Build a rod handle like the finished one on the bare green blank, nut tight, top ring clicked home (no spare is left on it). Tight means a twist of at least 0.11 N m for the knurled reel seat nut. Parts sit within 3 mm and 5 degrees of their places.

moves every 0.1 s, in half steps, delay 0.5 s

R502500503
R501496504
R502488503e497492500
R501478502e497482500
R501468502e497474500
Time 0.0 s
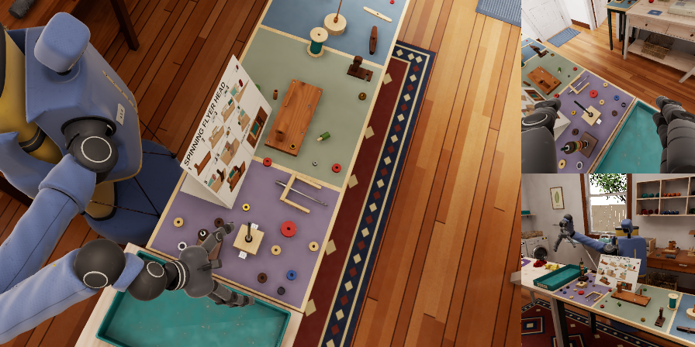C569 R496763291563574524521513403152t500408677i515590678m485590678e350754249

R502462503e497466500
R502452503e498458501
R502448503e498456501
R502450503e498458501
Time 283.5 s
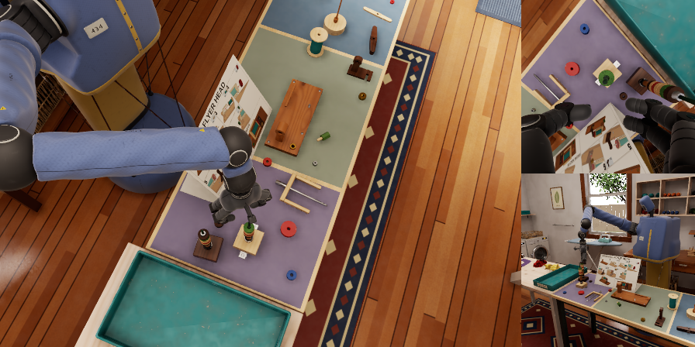C569 R497804339500600500406500467048t500464658i515535661m485535661e393686326

R463590500500512500500
R466582500500512500500
R471570501500510500500
R484550502
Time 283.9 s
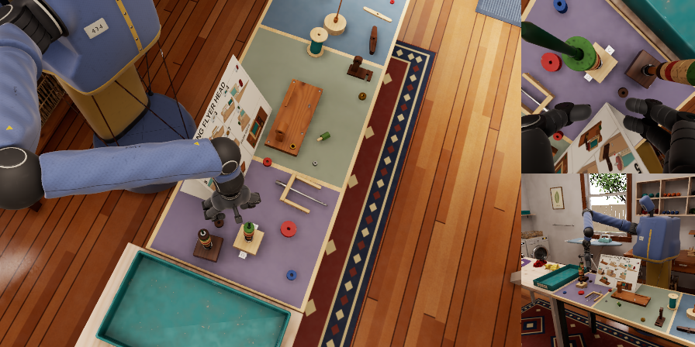C569 R487828342500600500402500478048t500464658i515535661m485535661e390698319

R492532503
R497514502
hold
R501496502
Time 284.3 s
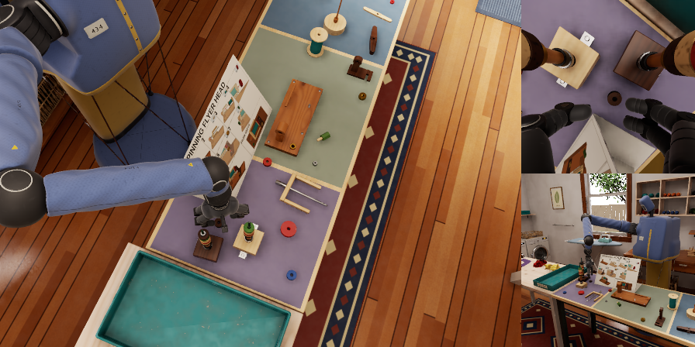C569 R481844342500600500401500486048t500464658i515535661m485535661e388710315

hold
hold
hold
R500498503t500500501e503500500
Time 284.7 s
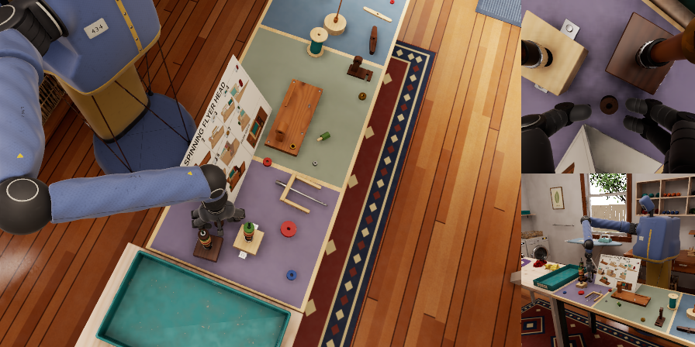C569 R479851342500600500401500487048t500464658i515535661m485535661e388713314

R500502503t500502500i500498499m500498499e503502500
R500506503t500503500i500497499m500497499e502508499
R500508503t500501501i500499500m500499500e504510499
R500508503t500502499i500498499m500498499
R500508503t500502500i500499500m500499500
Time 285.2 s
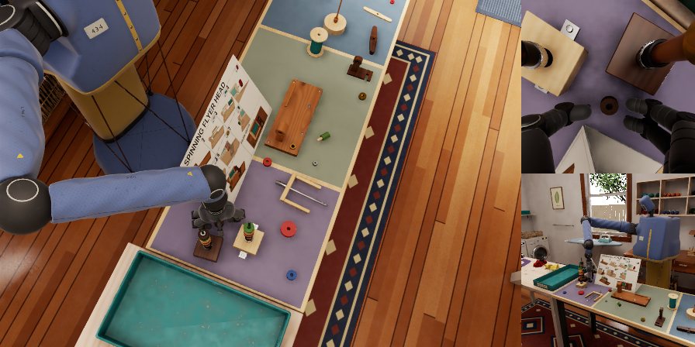C569 R479851342500600500401500487048t500464658i515535661m485535661e388713315

R500508503t500504499i500498500m500498500
R500506503t500505499i500498500m500498500
R500508503t500500501m500499500
R500508503t500498501
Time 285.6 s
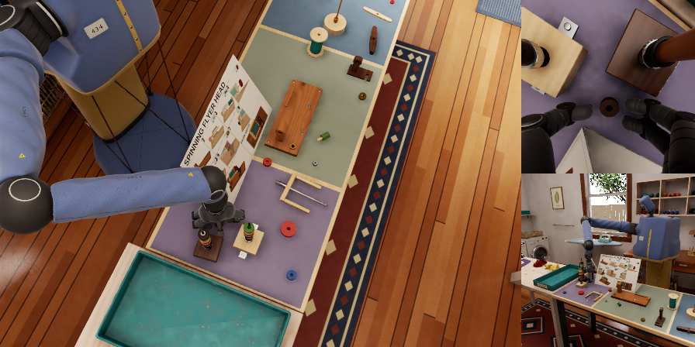C569 R479853342500600500401500487044t500466659i515533660m485533660e389713315

R500508503
R500508503t500499500
R500496503i500500501m500500501
hold
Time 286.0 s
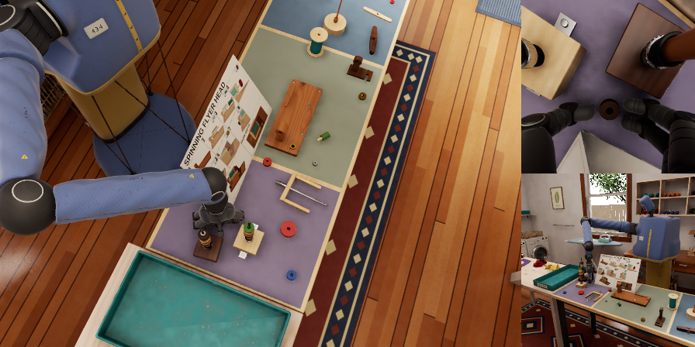C569 R479855342500600500401500487038t500470658i515531660m485531660e389715314

hold
hold
hold
hold
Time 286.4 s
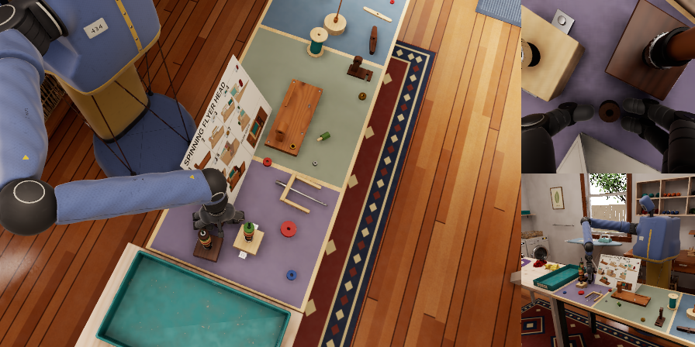C569 R479856342500600500401500487040t500468658i515531660m485531660e389715314

Rt500505500i500495500m500495500
Rt500512500i500488500m500488500
Ri500488500m500488500
Rt500509500i500495500m500495500
Rt500495499i500500499m500500499
Rt500497498i500498498m500499498
Rt500499498i500497498m500497498
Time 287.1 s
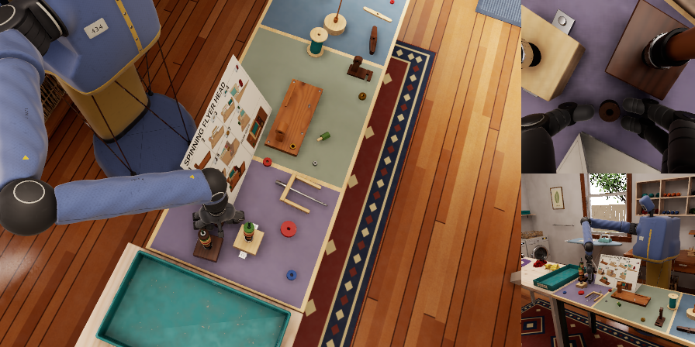C569 R479856342500600500401500487030t500473659i515526660m485526660e390715314

R501498502
Rt500503499i500497499m500496499
Ri500497500m500497500
hold
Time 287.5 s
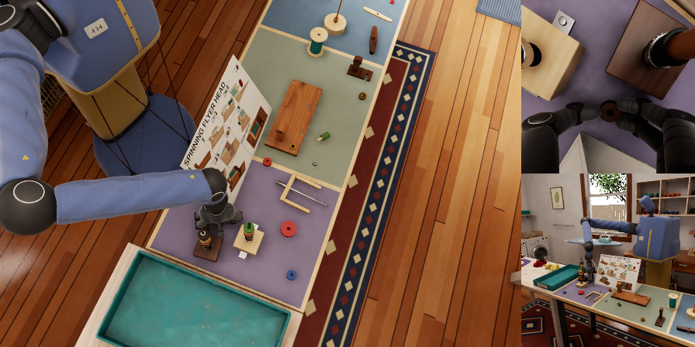C569 R479856342500600500401500487024t500475659i515522660m485522660e389715314

R500494503t500503499m500497499
R500482503i500497499
R502464503t500504499
R507444503i500496499m500496499
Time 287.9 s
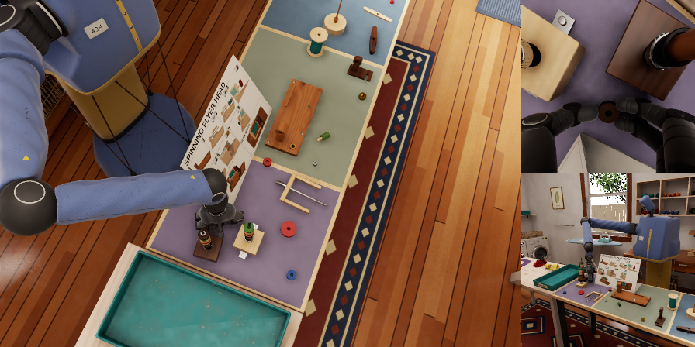C569 R480856342500600500401500487023t500475658i515520659m485520659e390716314

R514426502
R527412500e505454514
R534406500500498500500e511448519
R539402499
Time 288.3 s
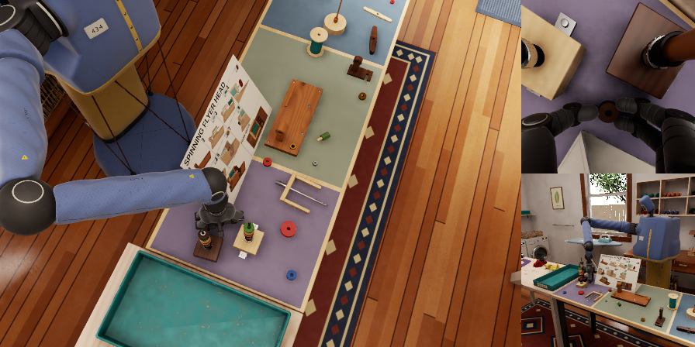C569 R480852342500600500401500487022t500475658i515520660m485520660e389714315

R540400498500498500500
R540400498
R540402498498498501500
R539402499498496501500e524450530
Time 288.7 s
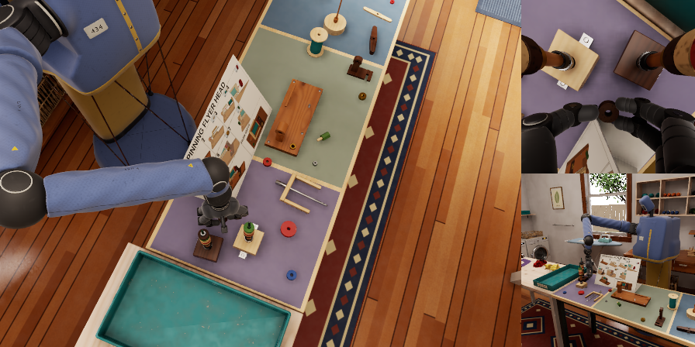C569 R485836341501600500401501486022t500475658i515520660m485520660e389703317

R538402497500496500500e522450531
R533406491500492500500
R525414480498486501500
R513434466498480501500
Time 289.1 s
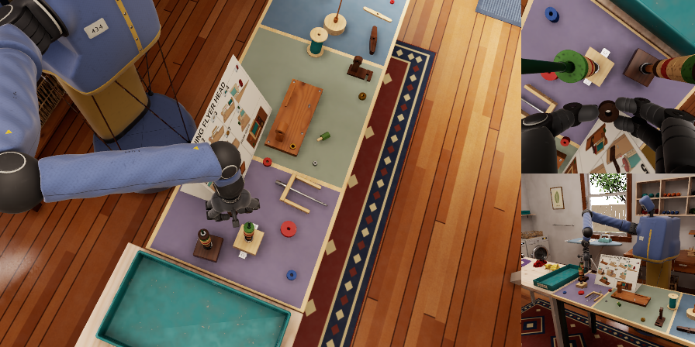C569 R494814340501600500401501485022t500475658i515520660m485520660e392693322

R502456462500474500500
R499474468500476500500
R502486482497484500500
R502496496497492500500
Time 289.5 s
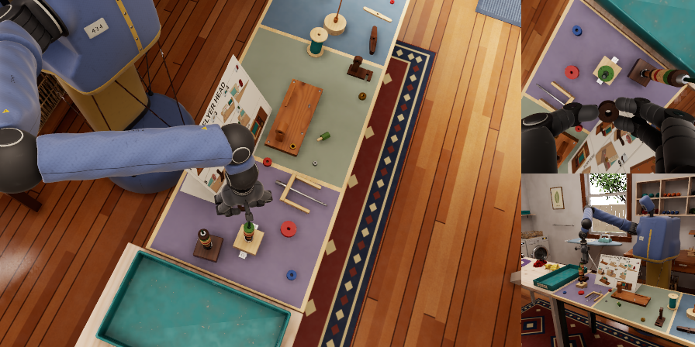C569 R501793336500600500403500476022t500475658i515520660m485520660e395682329

hold
hold
hold
R504506495i500496498m500496498
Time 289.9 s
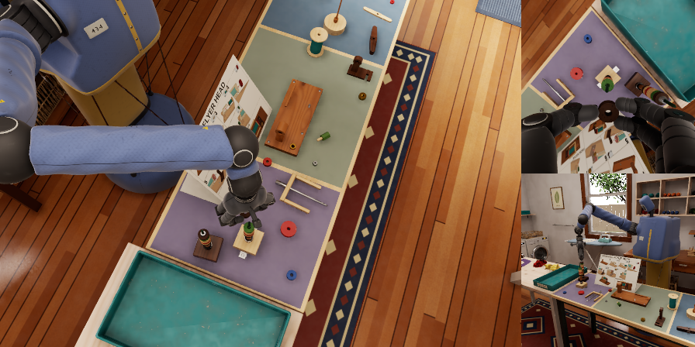C569 R502788330500600500407500462022t500475658i515520660m485520660e394678330

R509518489t500506499i500494497m500494497
R511526485
R512526486t500507498i500493497m500493497
R507522493
R501520502
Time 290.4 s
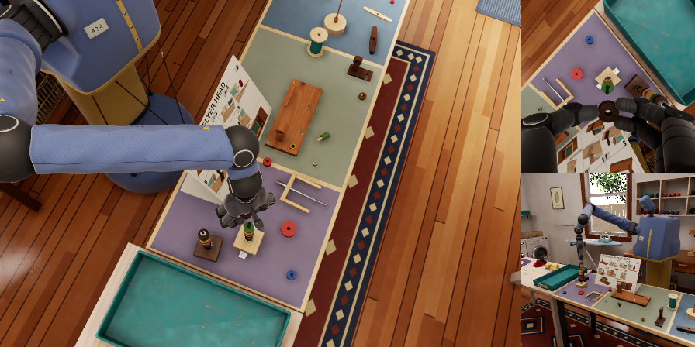C569 R502789329501600499408500462022t500475658i515520660m485520660e394679330

R498522504
R500526503e509516496
R501528502
R500528503
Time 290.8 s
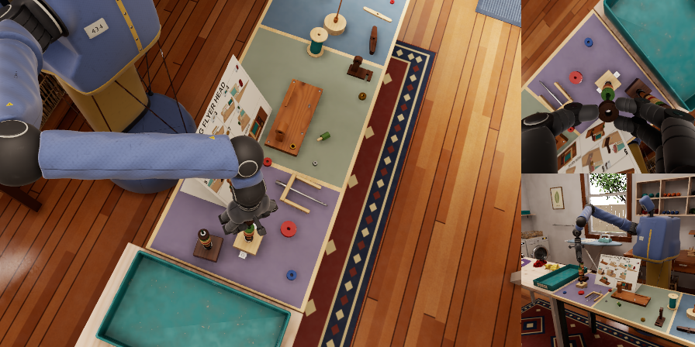C569 R504795326500600500408500462021t500476659i515519660m485519660e397683329

R501524504
R501518504
R501514504
R501514504
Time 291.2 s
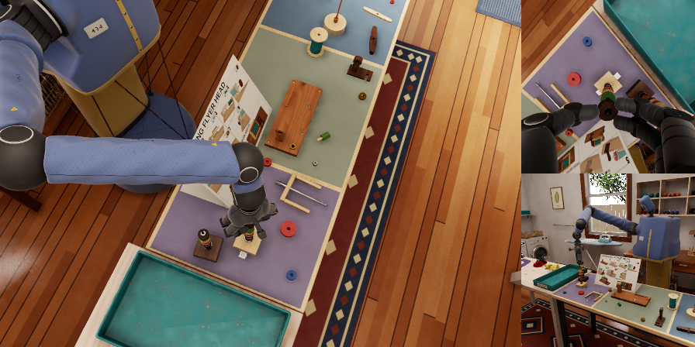C569 R504801326500600500408500462021t500475659i515519660m485519660e398685328

R501514504
R501514504
R500510503
hold
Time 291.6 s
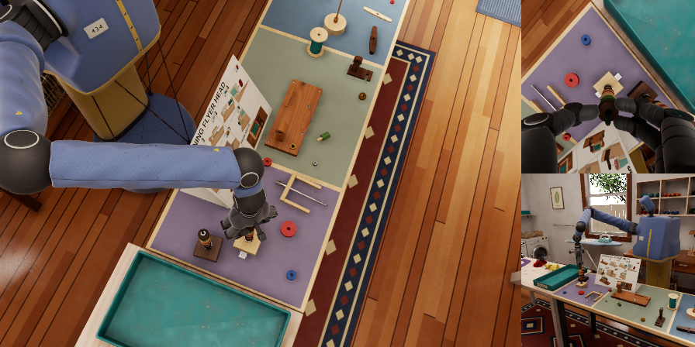C569 R504806326500600499407500462021t500476659i515519660m485519660e399688327

R500500503
hold
hold
hold
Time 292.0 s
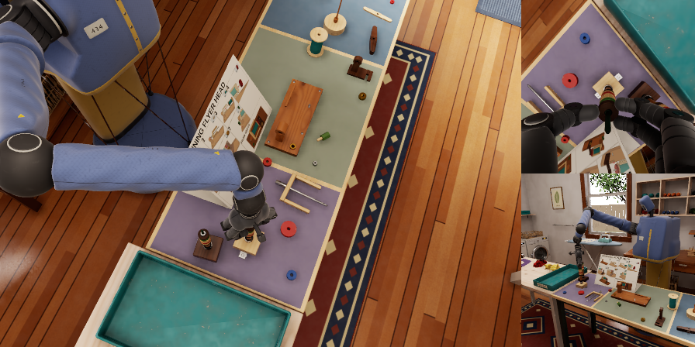C569 R504809326501600499408500462021t500476659i515519660m485520660e399689327

hold
hold
hold
hold
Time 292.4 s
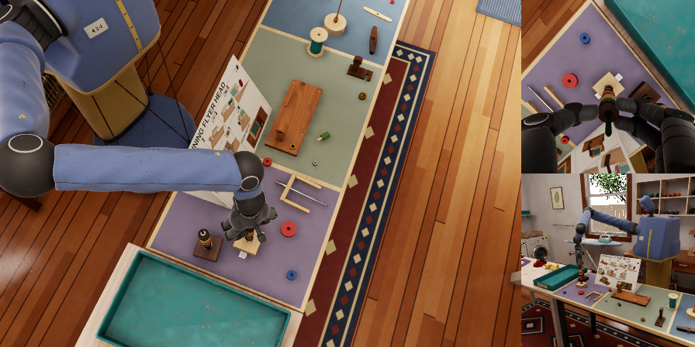C569 R504809326501600499408500462021t500476658i515519660m485520660e399690327

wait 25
Rt500506499m500492496
hold
hold
hold
hold
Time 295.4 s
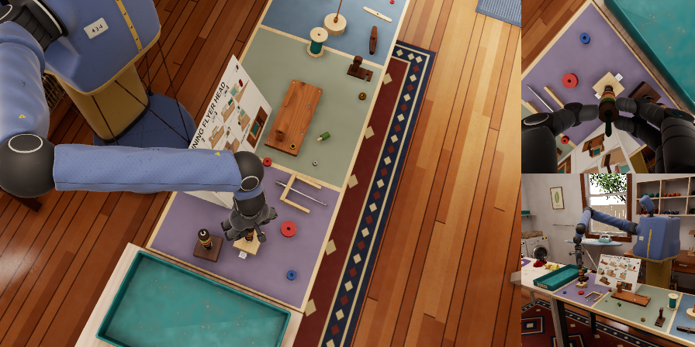C569 R504809326501600499408500462021t500476658i515519660m485520660e399690327

hold
hold
R500496503
hold
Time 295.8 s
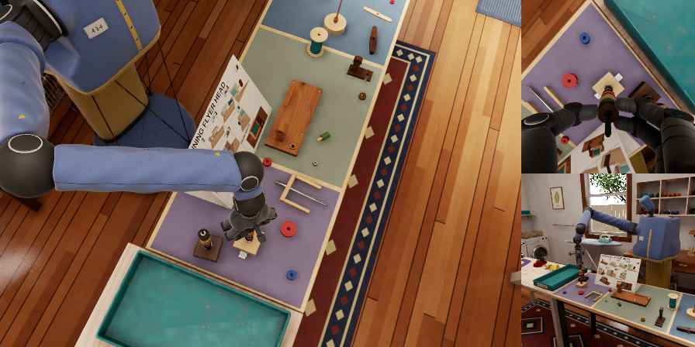C569 R504809326501600499408500462021t500475660i515519660m485519660e399690327

hold
hold
hold
Rt500507497i500495498
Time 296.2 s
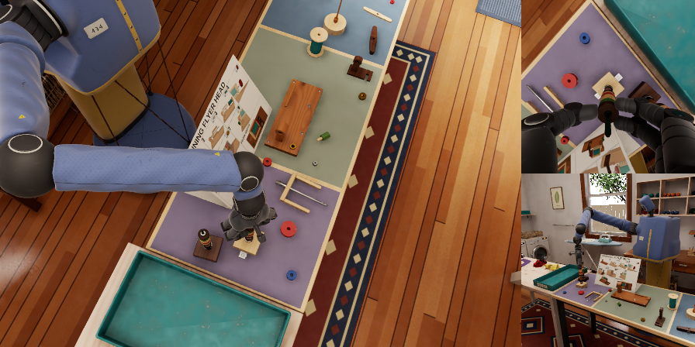C569 R504809326501600499408500462021t500475660i515519660m485519660e399690327

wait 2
Rm500493497
Rt500503498i500497499m500497498
Rt500499500i500501500m500501500
Rt500498500i500502500m500502500
Rt500497500i500503500m500503500
Rt500496500i500504500m500504500
Rt500493499i500510500m500509500
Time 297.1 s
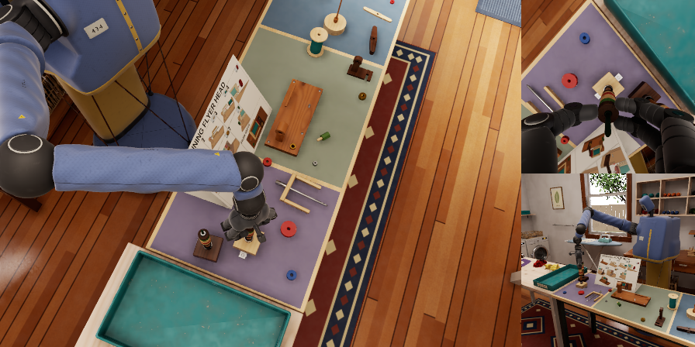C569 R504809326501600499408500462021t500475660i515519660m485519660e399690327

Rt500491500i500513500m500512500
Rt500494500i500510500
Rt500497499
hold
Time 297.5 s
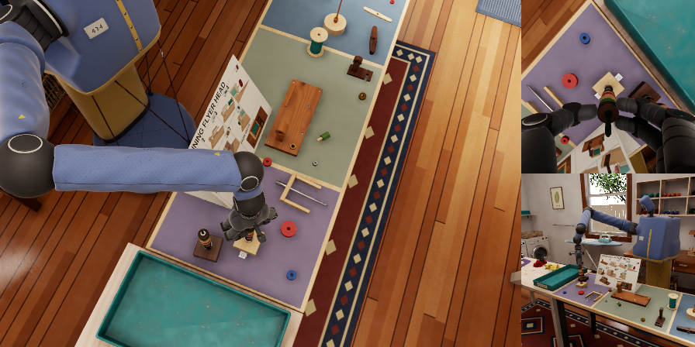C569 R504809326501600499408500462028t500472660i515522660m485522660e399690327

hold
hold
R500488503
R500476503
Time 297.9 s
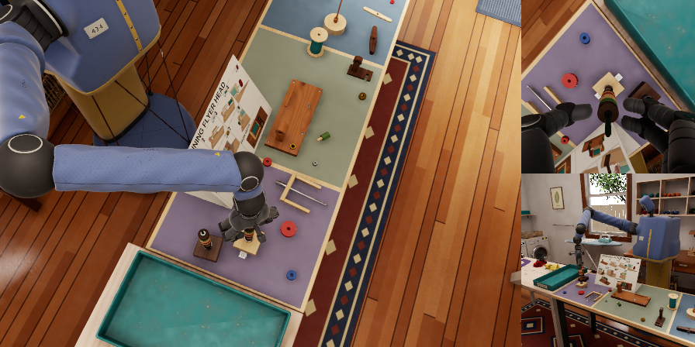C569 R504809326501600499408500462048t500464659i515534660m485534660e399690327

R499454506
R499432506
R491424519500498500500
R479430540500494500500
R487456561500488500500
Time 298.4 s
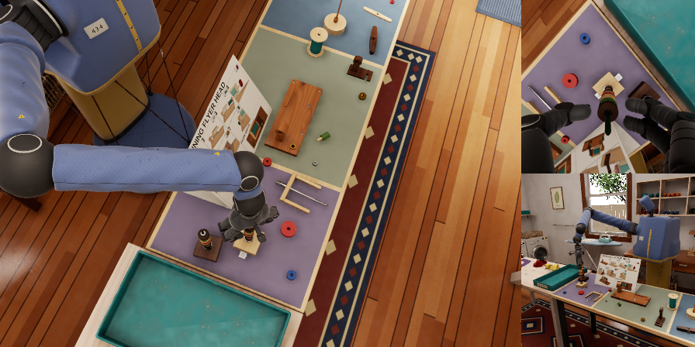C569 R504807326501600500408500462048t500464658i515534660m485534660e399688327

R503494576501486502500e521490515
R530528579500484503500
R552546571501484502500
R561556564500484500500
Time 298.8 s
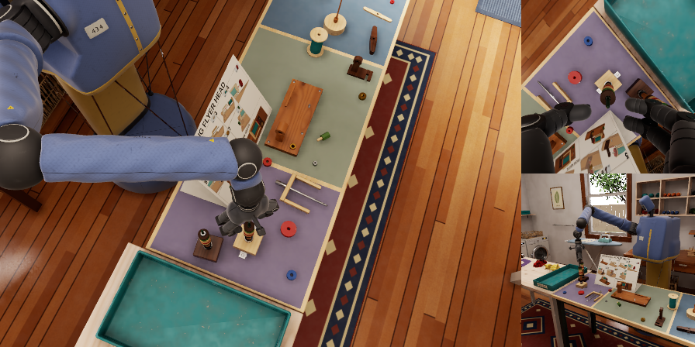C569 R502793330501600499408501460048t500464658i515534660m485534660e394681329

R563556560500486500500
R562554562500486500500
R560554563500486497500
R562556562500486497500e572536532
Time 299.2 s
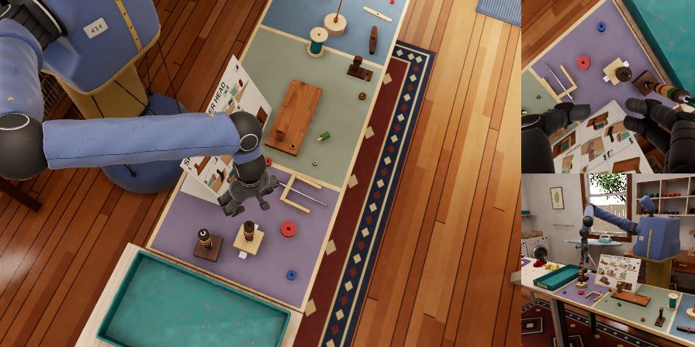C569 R508797345500600500414500450048t500464658i515534660m485534660e403681333

R563556560499484498500
R563556560499484498500
R562554562499484498500
R561554560499484498500
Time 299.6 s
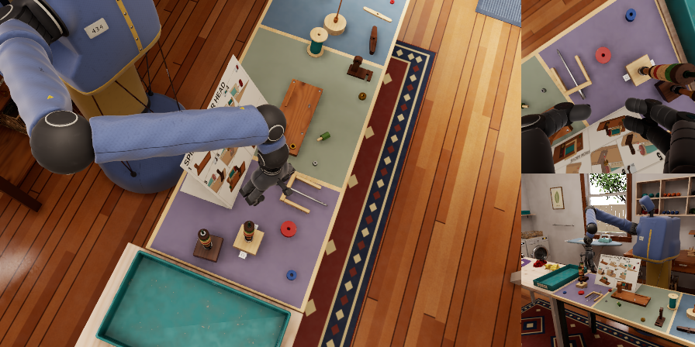C569 R521810358500600500420500441048t500464658i515534660m485534660e419688339

R562554562500482497500
R562556562502480499500
R563554560500478500500
R564554562499476498500
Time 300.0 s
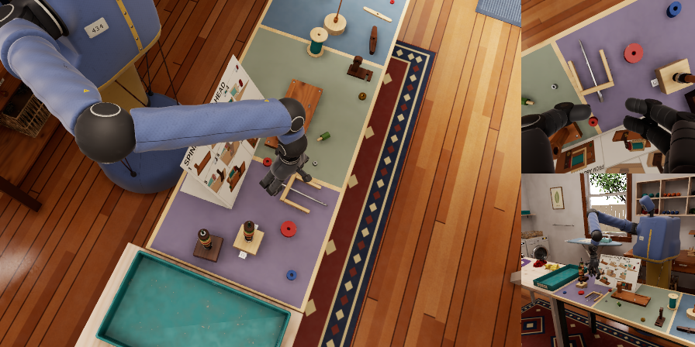C569 R535823371500600499427499431048t500464658i515534660m485534660e435696349

R563554560499474498500
R556548553499476498500
R547542545499478498500
R531534529499486496500
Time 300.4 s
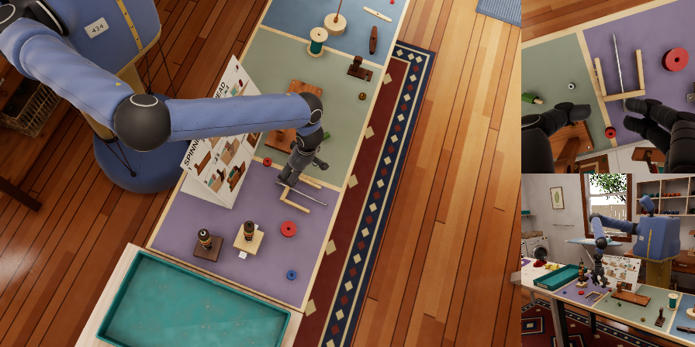C569 R549835384499600500438500421048t500464658i515534660m485534660e450705361

R514528517500494497500
R505518506
R501506504499500498500
hold
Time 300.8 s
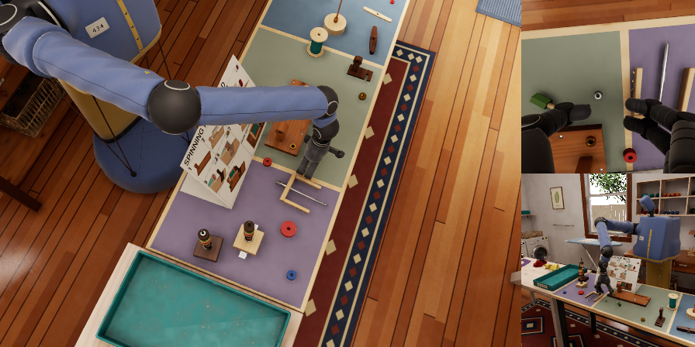C569 R562847396499600500455499411048t500464658i515534660m485534660e463714375

hold
R498498501
hold
hold
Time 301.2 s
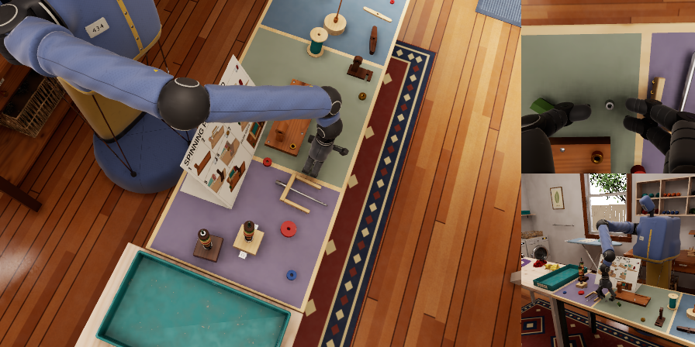C569 R564851398500600500456500410048t500464658i515534660m485534660e465717377

Rt500501500m500499500
R498500501t500509500i500491500m500491500
R498504501t500501501i500499500m500499500
R498508501t500504499i500497499m500497499
R500508503t500505500i500495500m500495500
R500508503t500505500i500495500m500495500
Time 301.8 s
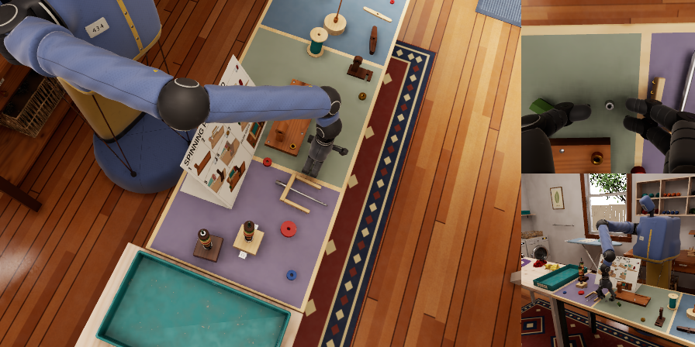C569 R564851397501600500456500410048t500464658i515534660m485534660e465717377

R498508501t500504500i500495500m500496500
R498508501t500503500i500496500m500496500
R498508501
R500508503t500498500i500499500m500500501
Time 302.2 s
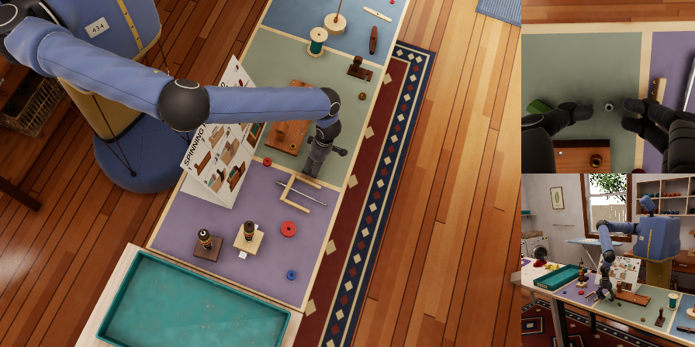C569 R564853397501600500456500410037t500470658i515529660m485529660e465718377

R500508503t500500499i500498499m500499499
R500508503t500502500i500499500m500499500
R498508501t500502500i500499500
R500496503t500503500i500498500m500497500
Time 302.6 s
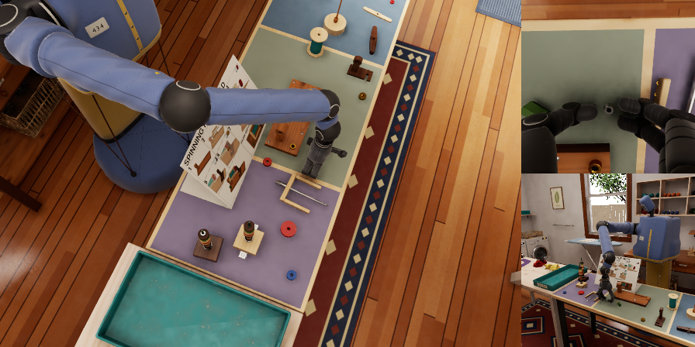C569 R563856397500600500456500410027t500474658i515524660m485523660e465720377

Ri500497500
R500498503t500502499
R498498501t500502499
hold
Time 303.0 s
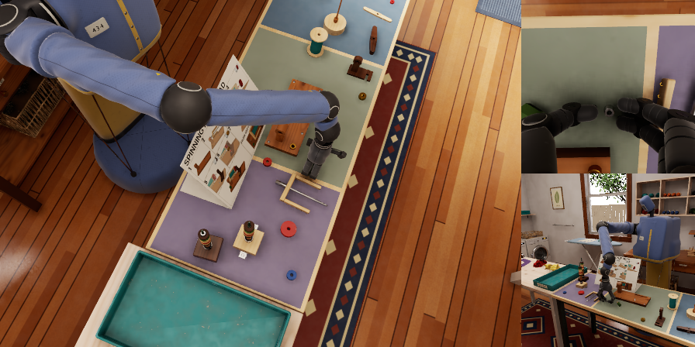C569 R563857397501600500456500410025t500475658i515523659m485523659e465721377

Rt500502500
Rt500504502i500496501m500496501
hold
Rt500504501i500496501m500496501
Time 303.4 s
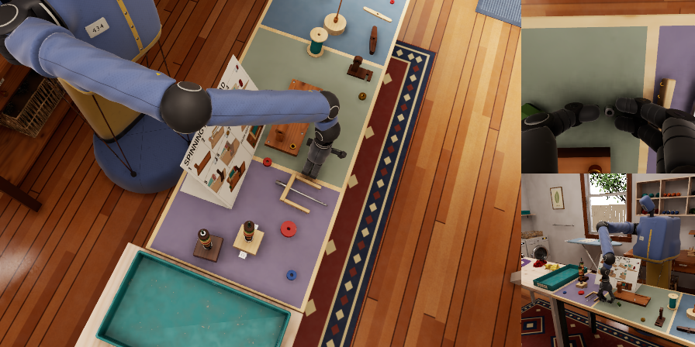C569 R563857397500600500456500410020t500477657i515520659m485520659e465721377

Rt500504500i500495500m500495500
Ri500495500m500495500
Rt500504500i500495500m500495500
R500500503t500504500i500495500m500495500
Rt500504500i500495500m500495500
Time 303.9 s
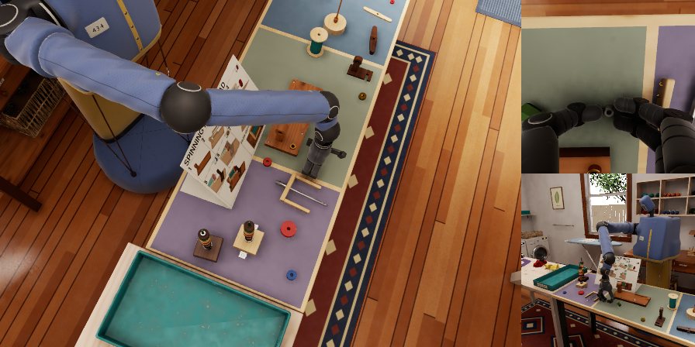C569 R563856397501600500456500410012t500482659i515516660m485517660e465721377

Rt500500499i500499499m500500499
Rt500501498i500499498m500499498
Rt500502498i500498498
Ri500498499
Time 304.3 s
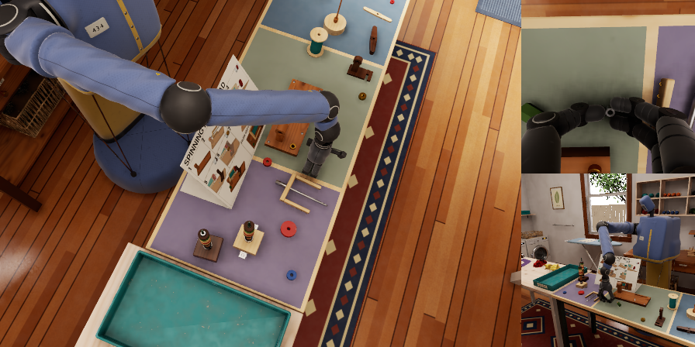C569 R563856397501600500456500410004t500485659i515511660m485512660e465721377

Rt500503499m500498500
hold
hold
R498482501
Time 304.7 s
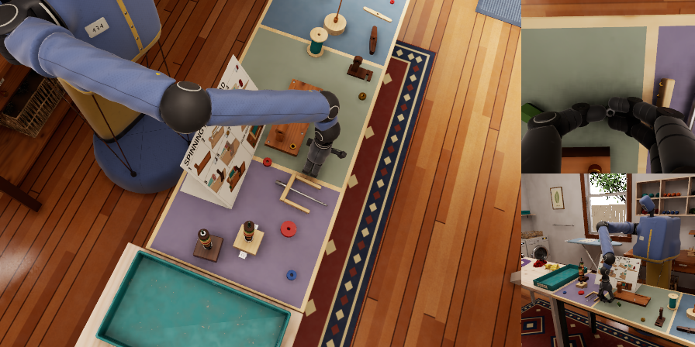C569 R563857397501600500456500410001t500486658i515510659m485511659e465721377

R495464496
R486446483500506500500
R473440470500512500500
R459436450500516500500
R449434436501518502500
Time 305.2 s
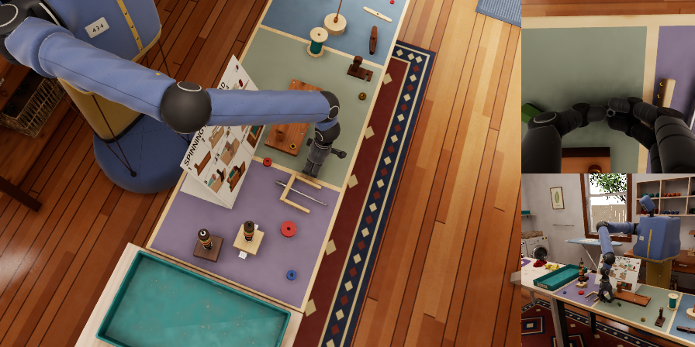C569 R563856397500600500456500410001t500487658i515510660m485511660e465720377

R444436432501520502500
R443434435501524502500i500497499m500497499
R442434441501524502500
R443432442501522502500
